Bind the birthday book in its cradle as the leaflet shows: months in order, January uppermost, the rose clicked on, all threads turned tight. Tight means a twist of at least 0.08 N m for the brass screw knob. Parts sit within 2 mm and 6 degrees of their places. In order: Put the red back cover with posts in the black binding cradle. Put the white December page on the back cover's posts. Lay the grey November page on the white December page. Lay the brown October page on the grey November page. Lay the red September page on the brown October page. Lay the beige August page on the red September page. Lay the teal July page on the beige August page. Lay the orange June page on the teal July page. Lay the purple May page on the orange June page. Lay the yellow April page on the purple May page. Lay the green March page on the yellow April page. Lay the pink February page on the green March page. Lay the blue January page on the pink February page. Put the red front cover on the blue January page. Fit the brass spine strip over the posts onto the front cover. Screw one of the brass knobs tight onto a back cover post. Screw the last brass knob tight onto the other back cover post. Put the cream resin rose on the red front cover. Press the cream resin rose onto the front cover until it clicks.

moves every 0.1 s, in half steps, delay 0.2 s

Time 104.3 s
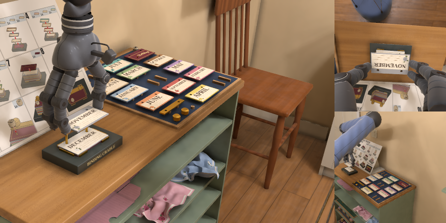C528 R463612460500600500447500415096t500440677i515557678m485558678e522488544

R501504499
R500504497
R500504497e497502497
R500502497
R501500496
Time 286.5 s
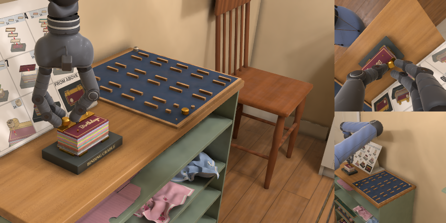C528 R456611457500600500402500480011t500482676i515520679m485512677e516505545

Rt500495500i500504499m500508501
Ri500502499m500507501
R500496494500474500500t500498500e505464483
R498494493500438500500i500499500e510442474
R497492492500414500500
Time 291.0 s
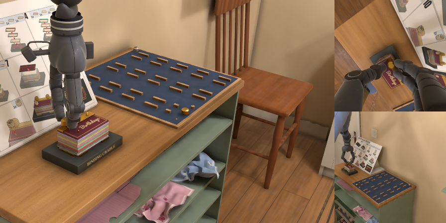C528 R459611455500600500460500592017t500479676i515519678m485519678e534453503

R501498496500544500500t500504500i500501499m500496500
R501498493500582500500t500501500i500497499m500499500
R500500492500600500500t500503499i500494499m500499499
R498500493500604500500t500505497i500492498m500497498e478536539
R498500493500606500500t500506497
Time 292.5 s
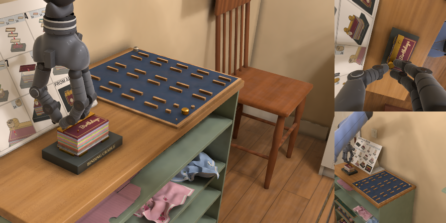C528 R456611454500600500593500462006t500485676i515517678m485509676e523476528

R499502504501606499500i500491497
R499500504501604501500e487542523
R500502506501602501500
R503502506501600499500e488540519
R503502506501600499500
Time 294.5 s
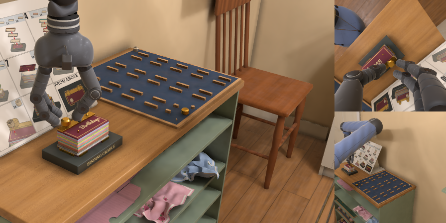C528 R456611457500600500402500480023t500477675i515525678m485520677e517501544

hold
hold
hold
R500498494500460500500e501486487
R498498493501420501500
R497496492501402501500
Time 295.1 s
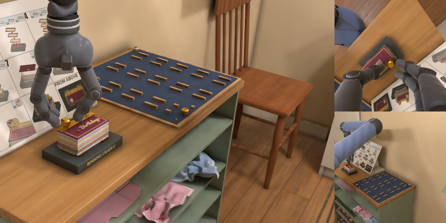C528 R456611457500600500403500477025t500475676i515523678m485523678e517501544

R497496492500400500500e505470480
R497498494500400500500e506466478
R497498492500400500500
R498498490500400500500
R500498492499400501500e507466477
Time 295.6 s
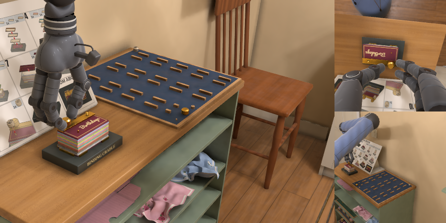C528 R455611456500600500459500409026t500475676i515523678m485523678e518492539

R501498493499400501500
R502496491500398500500
R502496491501396501500e508466470
R504496493501394501500e511462470
R505496491499396501500e513464471
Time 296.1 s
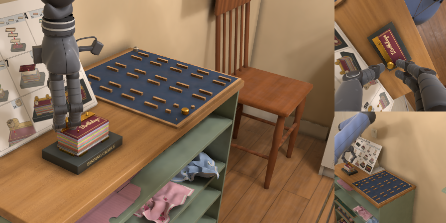C528 R455611454500600500549500413026t500475676i515523678m485523678e520483532

R507498493500396500500e513466471
R507498495500396500500e513464468
R507498495500396500500e513464468
R508496497500396500500e515466468
R507496498499396501500e515466468
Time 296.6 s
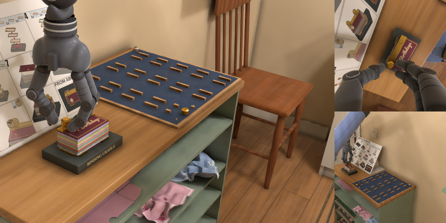C528 R456611453500600500600500492026t500475676i515523678m485523678e524472523

R508498500499394501500
R507498501500394500500
R507498501500396500500e518470459
R506496503500396500500t500504500i500495500m500496500
R504496504499396501500
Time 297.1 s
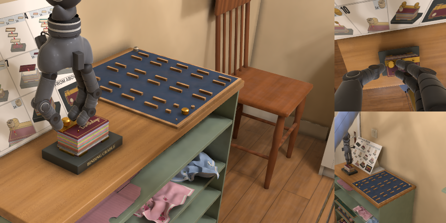C528 R458611453500600500562499579026t500475676i515523678m485523678e529462514

R504498504499396501500t500504500m500496500
R503498506500394500500t500504500i500499500m500496500e516476450
R500496503500412500500t500504500m500496500
R500498500500454500500t500504500m500496500e499498489
R501500496500508500500t500504500m500496500e480526546
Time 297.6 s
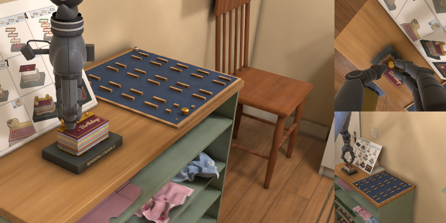C528 R459611455500600500470500596016t500481676i515521678m485518678e534453502

R501500496500562500500t500501500i500498499m500501500e465554587
R500498494500596500500t500502499i500495499m500499499
R501498493500608500500t500504498i500493498m500497499
R501496490500608500500t500506497m500496498
R500498492501606499500t500507497i500494498m500496499
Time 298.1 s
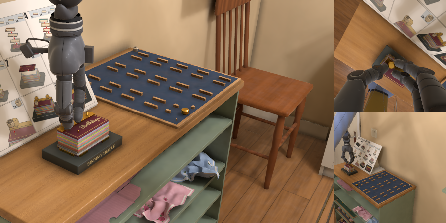C528 R458611454500600500508500600011t500484676i515520678m485515677e530459512

R497500494501606499500t500506498m500497499e476542530
R494500495500604500500i500494498
R496498496500606500500
R497500497501604499500i500493498e480546525
R496500499501604499500
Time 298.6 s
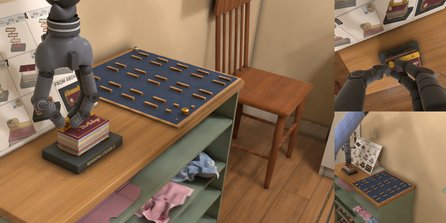C528 R457611453500600500587500549007t500486676i515519678m485511676e525470523

R496498499501606499500
R497500500500606500500t500506498e483544522
R496500502500606500500
R497500503501604499500
R499500501501598499500e488530511
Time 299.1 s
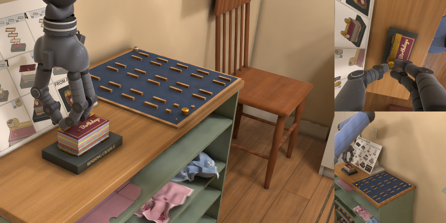C528 R456611453500600500589500454007t500485676i515519678m485511676e521481531

R499500501501592499500e492520506
R501500501500592500500
R503500503500594500500e491536519
R503500503500596500500
R504500501500600500500
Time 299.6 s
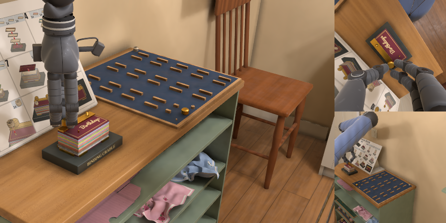C528 R455611455500600500520500402007t500485676i515519678m485511676e519489536

R504500501500602500500e491538519
R504500501501600499500
R506500500501598499500e492534512
R506502500500598500500
R507500498500598500500e494536516
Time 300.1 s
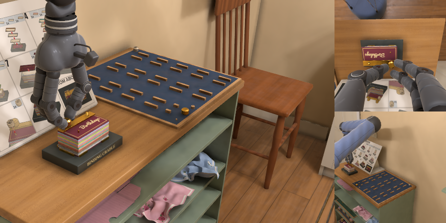C528 R456611456500600500434500425007t500485676i515519678m485511676e517498541

R504500498500580500500t500503499i500496499e495522506
R503500497500542500500t500501500i500499500e500500500
R501500496500512500500t500499500i500501500m500501500
Rt500497500i500503500m500503500
Rt500496500i500504500m500505500
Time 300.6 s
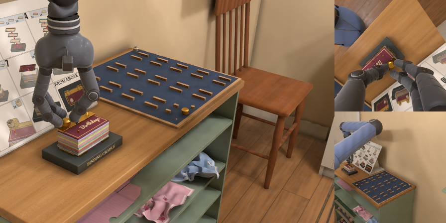C528 R457611457500600500402500480008t500485676i515519678m485511676e516503544

Rt500492500i500507500m500509501
Rt500492500i500504500m500509501
Ri500501500m500507502
Rt500498500m500504501
R500496500m500503501
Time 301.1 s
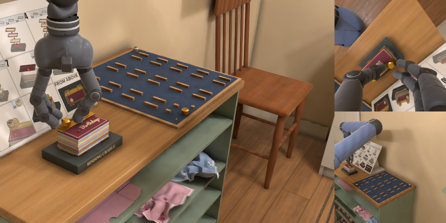C528 R457612456500600500402500480024t500476676i515525678m485520677e516503544

Ri500499500
hold
hold
R500498497500460500500e503486494
R497498497500420500500
R497498497501402501500
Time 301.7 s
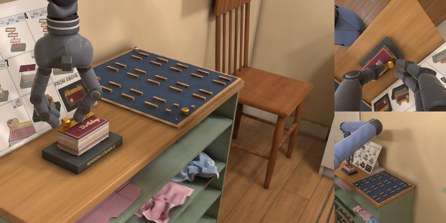C528 R457611457500600500402500480026t500475676i515524678m485523678e516502544

R496498496500400503500e505470483
R495496493500400500500
R498496493500400500500
R500498492500400500500e506470478
R500498492500400500500
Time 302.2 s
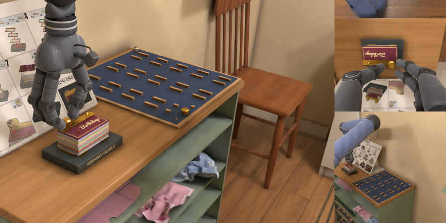C528 R455611456500600500450500413026t500475676i515524678m485523678e518494540

R501496490500400500500e507466474
R502498491499398501500e509464475
R502498491499396501500
R504496493500394500500
R505496491500396500500e510464471
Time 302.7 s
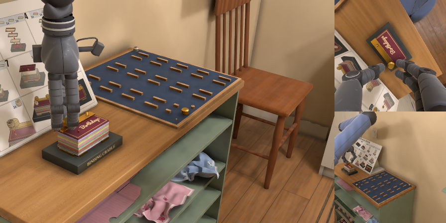C528 R455612455500600500540500408026t500475676i515524678m485523678e520484533

R507498493500396503500e513460468
R508498494500396503500e514462470
R507498495500394500500e514466470
R506496497500396500500e513466468
R507496498500396500500
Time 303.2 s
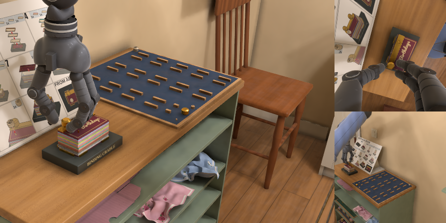C528 R456612453500600500598500483026t500475676i515524678m485523678e523473525

R508496500500396500500
R508498500500394500500e517468464
R507498501499396501500
R506496503499396501500t500504500i500495500m500495500e519468461
R504498504500396500500
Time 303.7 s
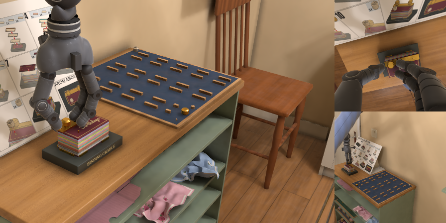C528 R458612453500600501569499572026t500475676i515524678m485523678e528463516

R503498503500396500500t500504500i500495500
R503498503500394500500t500504500i500495500m500495500
R502496504500412500500t500504500i500499499m500495500
R501496501500452500500t500504500i500500499
R501498499499504501500t500504500m500496500e491512516
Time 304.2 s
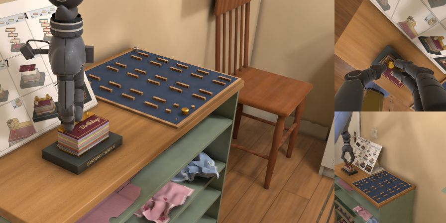C528 R459612455500600500480500598017t500480676i515520679m485518678e533454504

R500498494499558501500t500499500i500499500m500500499
R500498494500594500500t500501499i500496499m500499499
R501498493500604500500t500504498i500494499m500497499
R500498492500606500500t500507497i500494498m500496498
R498500493501604499500t500506498m500496499e476540535
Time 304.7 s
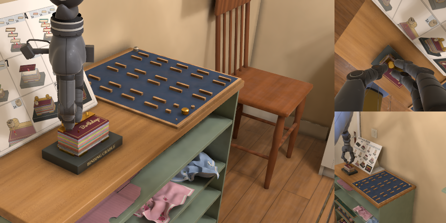C528 R459611454500600500496500600012t500482676i515519678m485514677e532457509

R497500494501606499500i500495498
R497500494500606500500e476542532
R496500496500604500500m500499500
R496500496501604499500
R496500499501606499500e479546527
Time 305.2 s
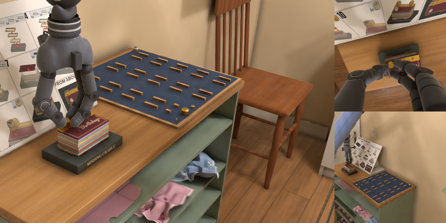C528 R458611453500600500581500558006t500485675i515517677m485510676e527466520

R494500500500604500500t500505499
R496500502500604500500i500495499
R497500503501604499500e483544525
R497502503501606499500i500493498m500499500
R499502501501606499500e484544521
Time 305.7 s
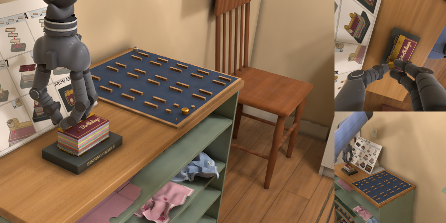C528 R456611454500600500590500457005t500486675i515518678m485509676e521480531

R499502504500606500500
R500502506500602500500
R502502504501600499500e488540519
R502502504501602499500
R503502503500600500500
